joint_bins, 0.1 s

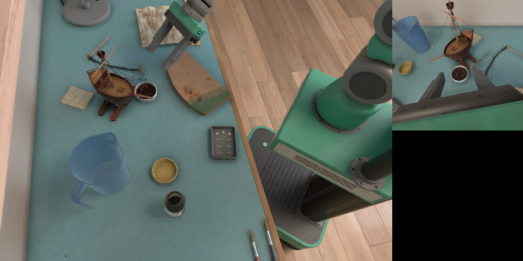R joints 10 12 24 95 -52 22 -45, 576 159 131, 30 68 -67, 92 -40 0, 65. Torso joints 462. Camera 241 578 726, 19 -41 -89, -86 -51 5

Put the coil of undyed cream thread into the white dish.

done
